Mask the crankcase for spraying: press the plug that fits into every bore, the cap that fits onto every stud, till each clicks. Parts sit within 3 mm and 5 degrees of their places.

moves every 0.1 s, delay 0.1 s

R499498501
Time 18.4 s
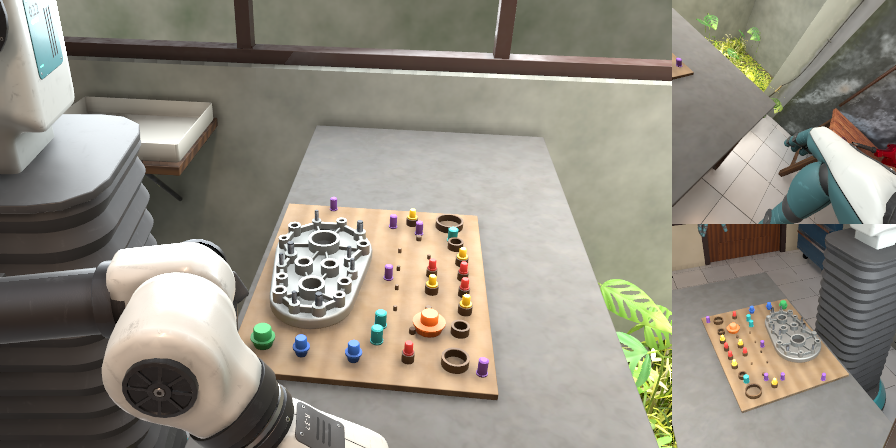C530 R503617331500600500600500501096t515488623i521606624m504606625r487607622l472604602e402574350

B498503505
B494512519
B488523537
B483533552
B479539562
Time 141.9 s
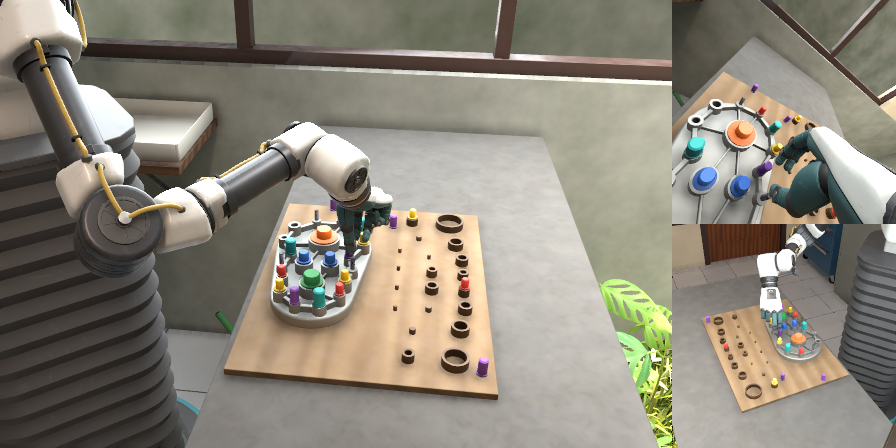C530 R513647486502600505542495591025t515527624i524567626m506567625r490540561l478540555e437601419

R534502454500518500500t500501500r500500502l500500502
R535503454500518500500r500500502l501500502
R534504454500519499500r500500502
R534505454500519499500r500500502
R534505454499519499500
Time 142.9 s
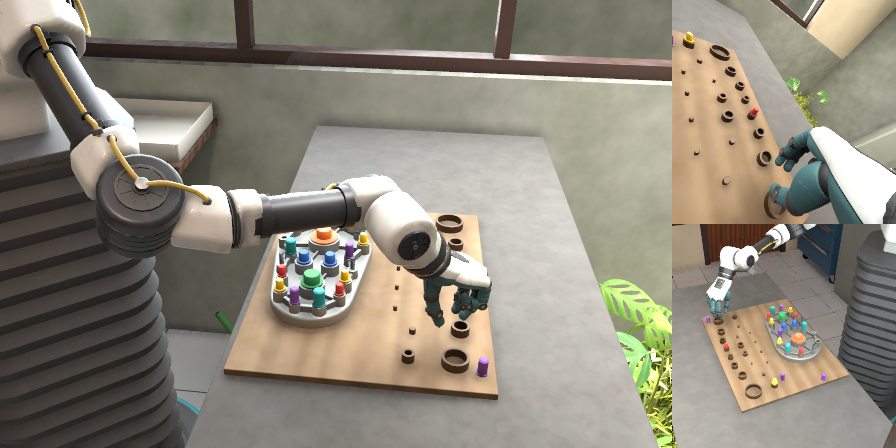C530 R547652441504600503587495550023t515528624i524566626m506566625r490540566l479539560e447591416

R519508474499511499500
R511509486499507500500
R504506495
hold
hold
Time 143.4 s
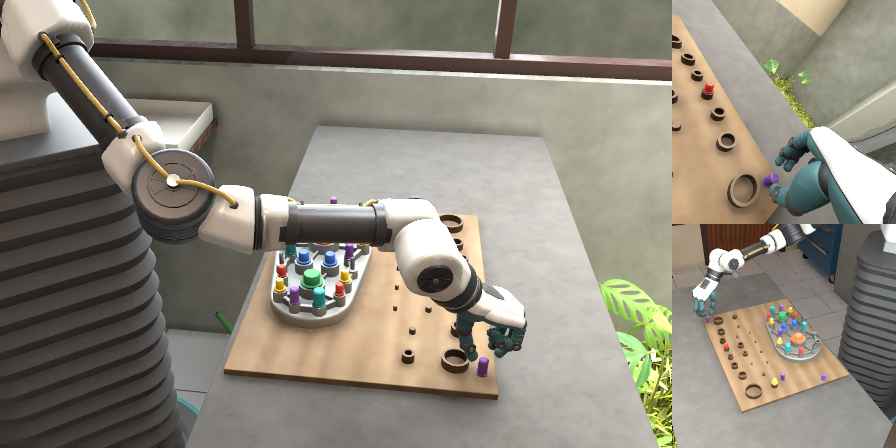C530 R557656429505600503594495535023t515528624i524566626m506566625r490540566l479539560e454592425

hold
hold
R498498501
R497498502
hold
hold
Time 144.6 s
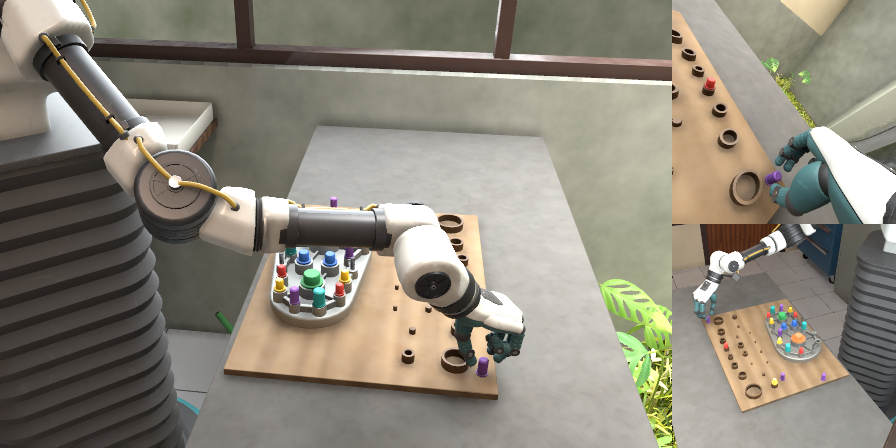C530 R556659429505600502594495535023t515528624i524566626m506566625r490540566l479539560e454593427

R499502501t500505500i500493500
Rt500504500i500493500m500495500
Rt500504500i500494500m500495500
R498498501t500504500i500493499m500495500
Rt500499500i500498499m500495500
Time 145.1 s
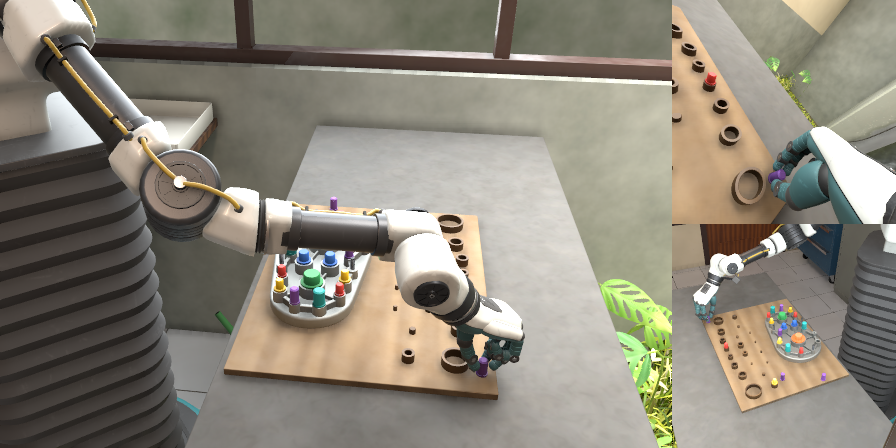C530 R557661429505600502594495535009t515534625i524557626m506559625r490540566l479539560e455594428

Rt500502499i499497499m500499500
R498496501t501510497i498495498m500498498r500500499l500500499
R498486501t502517495i498492498m500496498r500500497l500500497
R497476503t502515496m500496498
R487472513499499500500t502513496i498492497m500495498r500500497
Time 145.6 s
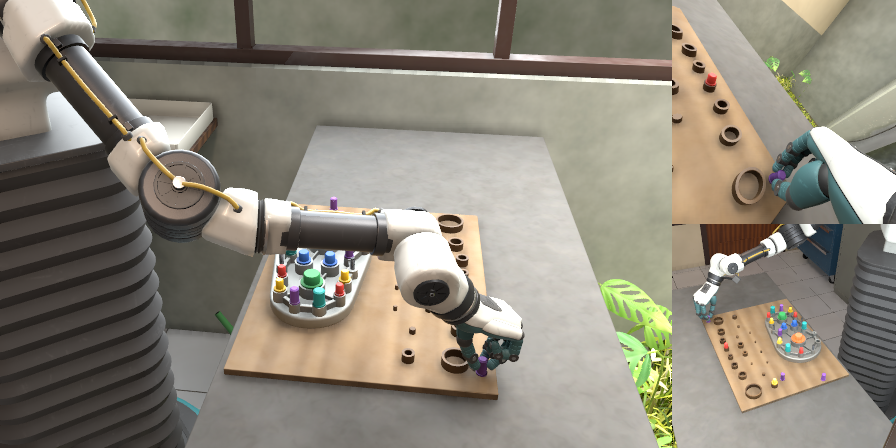C530 R556659429505600502594495535005t515536624i524556626m506557625r490540564l479539558e453593425

R475477527499498500500t501511496r500500497l501501498
R464482539500496500500t502512496i498491497m499494497l501501498
R461485545501496500500t502514495m499493496r500500497l501501498
R459487547501496500500t503516494i498490496r500500497l500500498
R459489548501496500500t503517494l500500498
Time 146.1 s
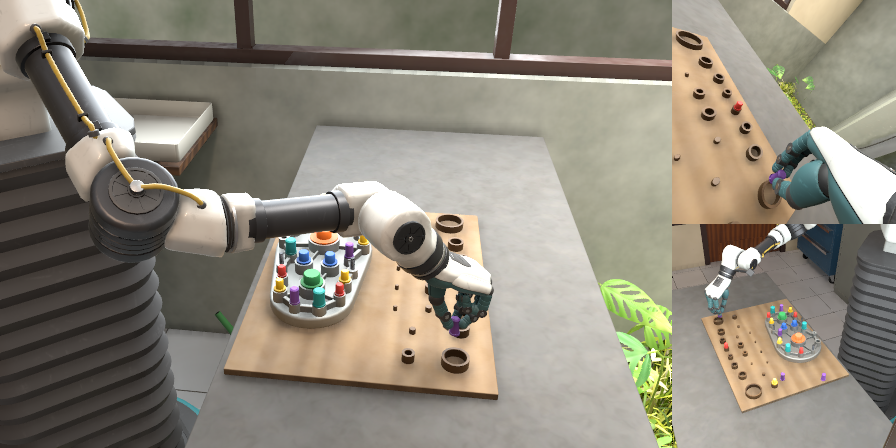C530 R545650441505600501592495538004t515536624i524555626m506556625r490540560l479540555e443590413

R459490548500495500500r500501498l500500498
R460490547500495500500m500493497l500501498
R460490548500495501500
R460491548501496501500r499501499
R462491546501496501500
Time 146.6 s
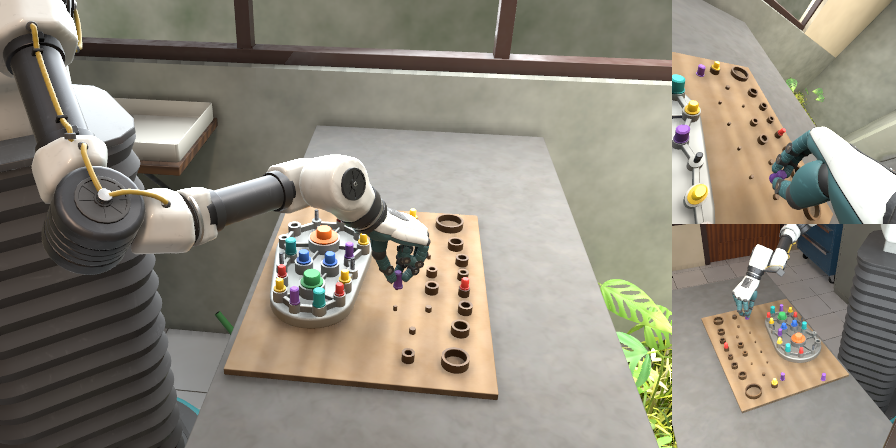C530 R525646464505600502589494545003t515537624i525554626m507556625r490541557l479541552e434592408

R464492543500496500500
R473497533500497500500r500501499l500501499
R482503522500498500500
R492505510500499501500
hold
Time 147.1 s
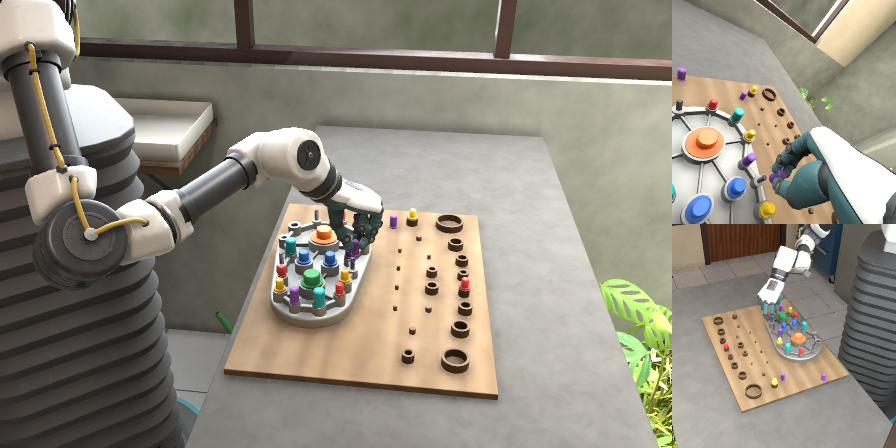C530 R510644482505600502587494549003t515537624i525554626m507556625r490542556l478542551e424607419

R500499501
hold
hold
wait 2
R501500501
hold
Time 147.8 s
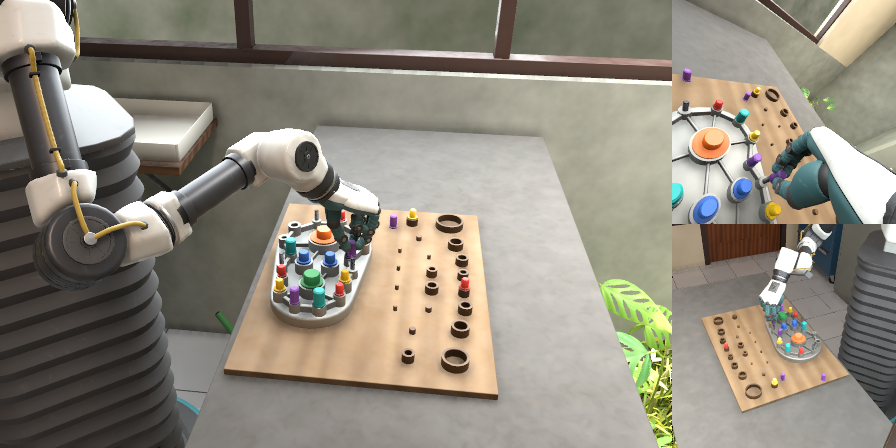C530 R510645482505600503586495550003t515537624i525554626m507556625r490542556l478542551e424608420

hold
hold
R499501503
R499503504
R500506503
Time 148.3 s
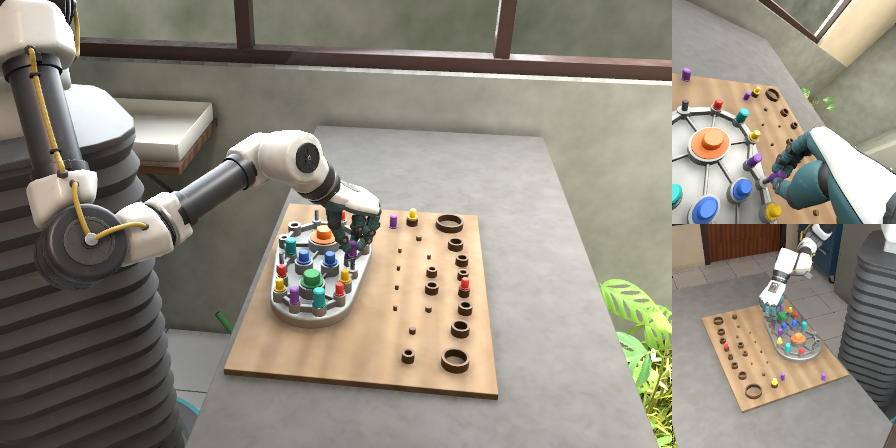C530 R510645483505600503586495550003t515537624i525554626m507556625r490542556l478542551e424608421

R500508502
R500510501t504516494m499492496r500501500
R499511501
R499512501
R499511501
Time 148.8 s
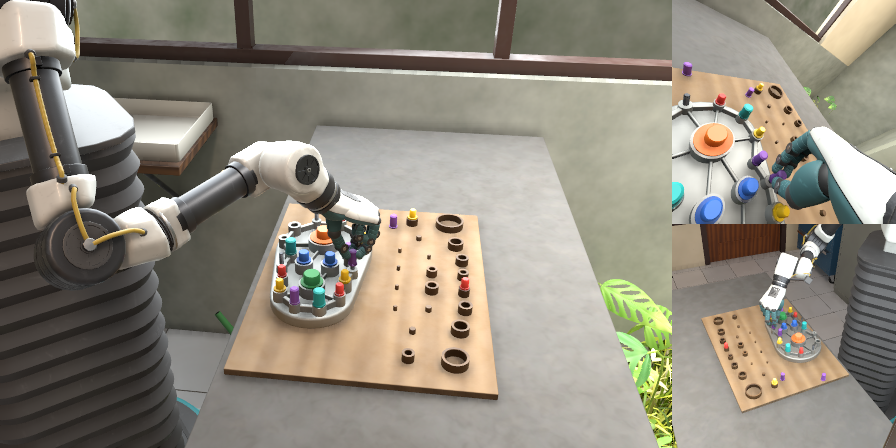C530 R510650483505600503586495550003t516537624i524554625m506556625r490543556l478542551e421611424

R500509501
R500508501
R500509500
R499509500
Rt500517494i498493497
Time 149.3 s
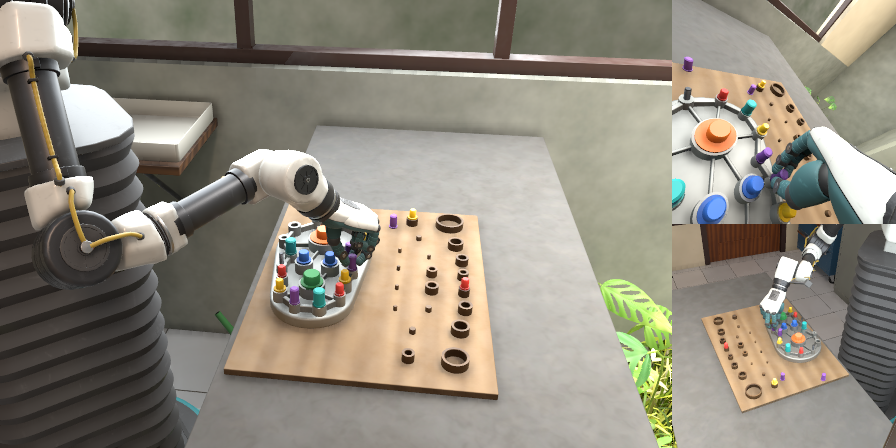C530 R510653483506600503586494550003t517536624i524553625m506556624r490543556l478542551e420613426

hold
R500502500
R500498500
R500494500
R500492501
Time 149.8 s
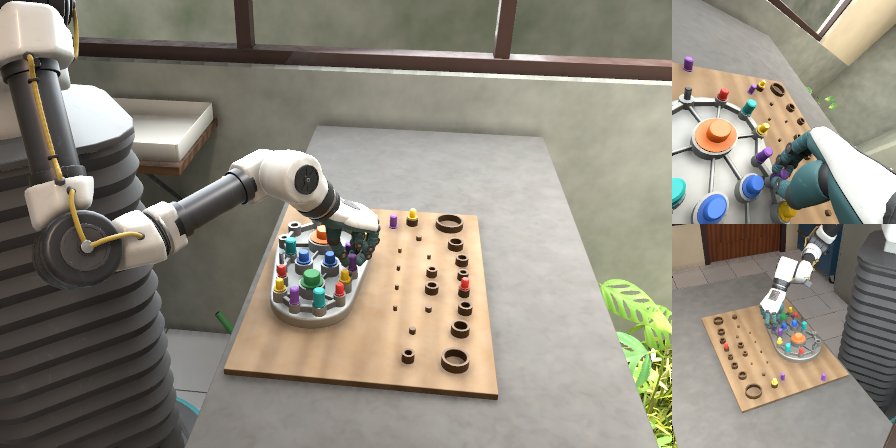C530 R510653483505600503586495550003t517537624i525553625m506557625r490543556l478542551e420613426

Rt499516494i498494498
hold
R500494501
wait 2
R500497501t499508498i499496499m500495498
R500499501t500501500i500499500m499500500
Rt500498500i500502500m500502500
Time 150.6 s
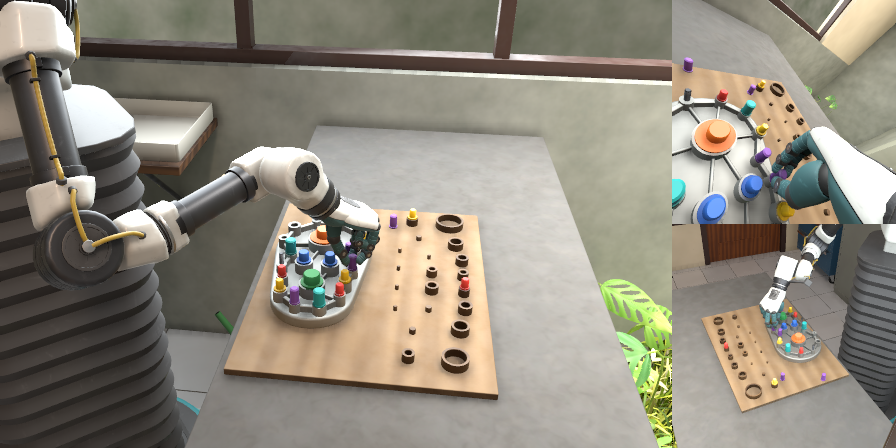C530 R510652483504600503587495550004t517536624i525554626m506557625r490543556l478542551e420612425

R500497501t500497500i500505500m500504500
R501489501t499492500i500513500m501509500r500499502l500499501
R506481500500499500500t499499500i499505500m500502500r500500503l500500503
R523483498500497500500t499497500i499506500m500503500r500499504l501498505
R542493495500495500500t499499500m500501500l500499503
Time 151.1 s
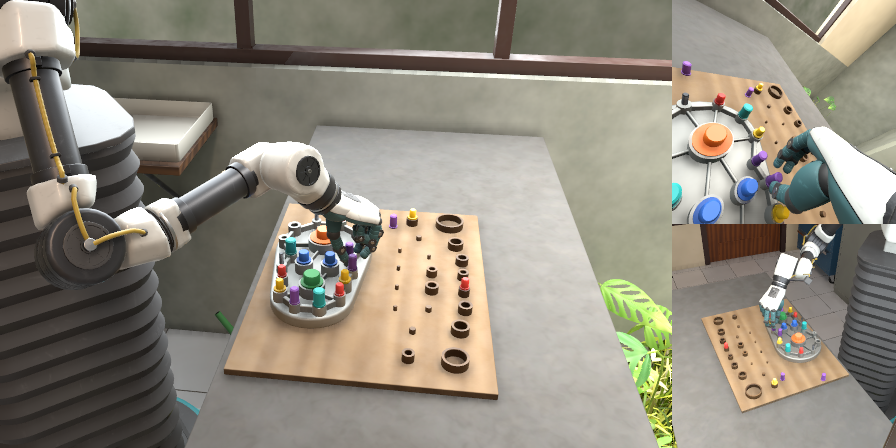C530 R512648483505600503586494551018t516530625i525563626m506563625r490542558l478542553e425610423

R556501494500494500500r500497504l501498505
R560505494500494500500r500498504
R560506494500494500500l501499503
R559507494500494500500r500500502l500500502
R556507494499494499500r500500502l500500501
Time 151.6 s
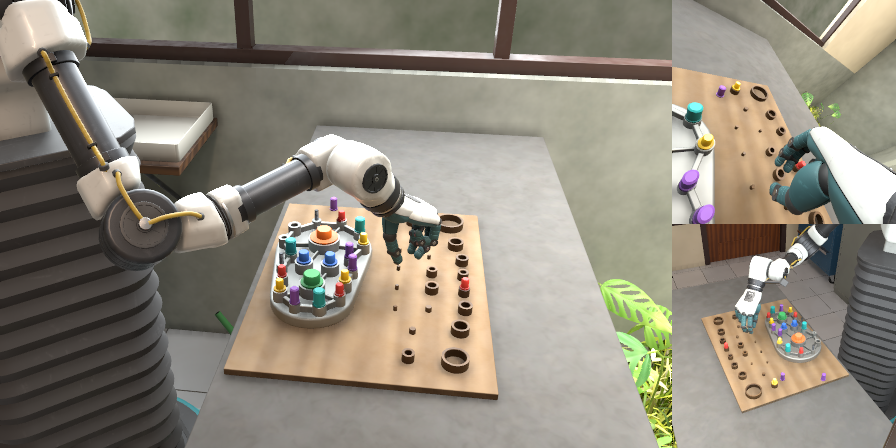C530 R536649480504600503581495558021t516529625i524565626m506565625r490540564l479539558e441608433

R549507494499494499500
R535509496
R521509498500498499500
R508507500
hold
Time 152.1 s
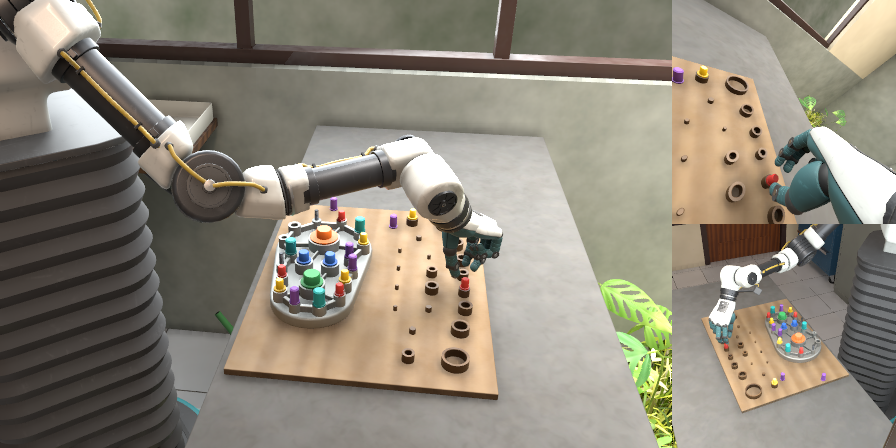C530 R557654478504600503576495564021t516529625i524565626m506565625r490540565l479539559e459601450

hold
hold
hold
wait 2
R498498500
hold
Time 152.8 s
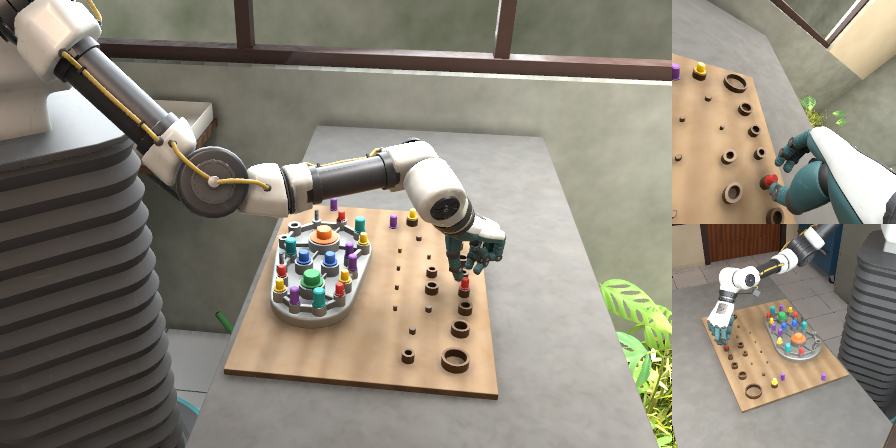C530 R558655477504600503576495564021t516529625i524565626m506565625r490540565l479539559e459601451

hold
R498497500
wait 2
R498503499
R498507499500499501500
R498510500
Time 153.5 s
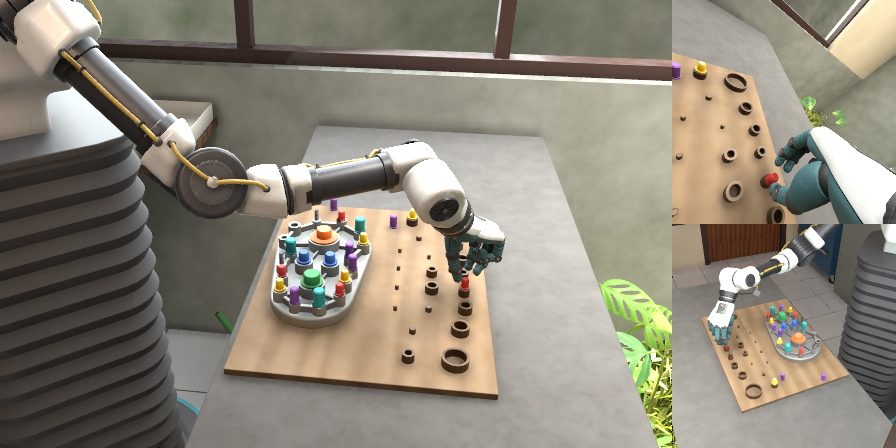C530 R558656477504600503576495564021t516529625i524565626m506565625r490540565l479539559e459601451

R499508501t499506500i500494500m500495500
R498507501
Rt500506500i500493500m500495500
Rt500506500i500493500m500495500
R499498500t500505500i500493500m500495500
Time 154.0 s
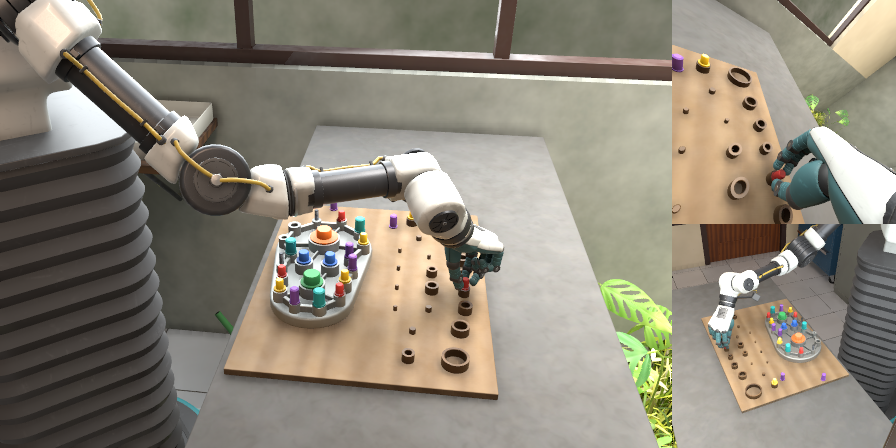C530 R558659477503600503576495565009t515535625i524559626m506560625r490540565l479539559e460601453

Ri499493500m500494500
Rt500505498i499496498m500498498
R498499500t501512495i498495497m500496497r500501498l500500498
R498497500t502519493i498493496m499494496r500500497l501500497
R498488500t502518493m499492496
